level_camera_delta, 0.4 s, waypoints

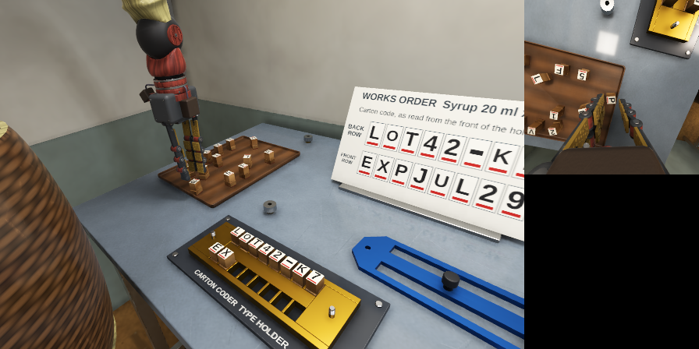R -194 296 588, 0 100 -1, -46 -1 -89, 30. Base. Camera 370, -4 49 87, 100 9 0

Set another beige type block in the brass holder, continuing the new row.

R502522500501501500500 B500500500
